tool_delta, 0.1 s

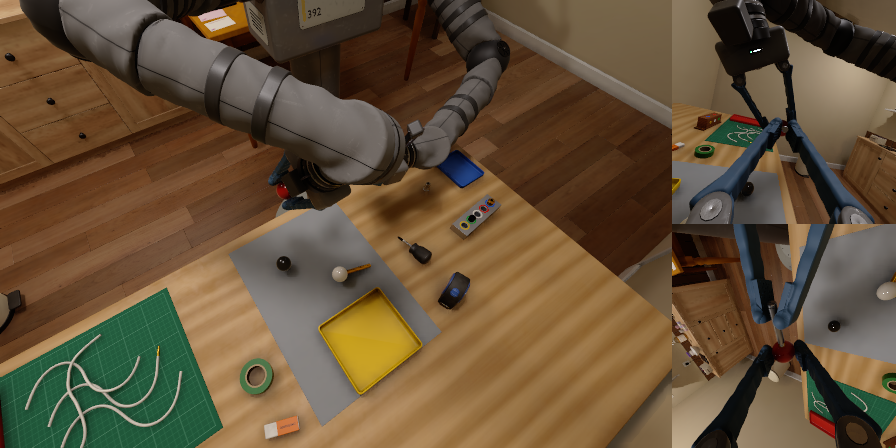R -89 442 337, -47 80 37, 48 58 -66, 33. L -25 430 369, -88 -19 -43, -41 -13 90, 7. Camera 1475, 0 86 52, 100 0 0

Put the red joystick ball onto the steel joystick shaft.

R503500499500499500467 L502500498499479500493
